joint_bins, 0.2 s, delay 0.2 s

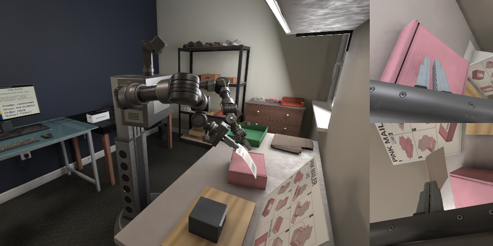R joints 103 24 -116 125 -81 -58 107, 600 -199 1009, 85 -2 -52, -52 2 -85, 0. L joints 93 21 -125 95 -19 -32 -8, 667 82 883, 65 -34 -68, 13 -83 54, 7. Torso joints 731. Base. Camera 641 -1008 1374, -32 90 -31, 94 34 0

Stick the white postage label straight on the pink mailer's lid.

132 104 124 108 138 140 128 1 119 133 133 121 139 132 92 0 127 128 128 128
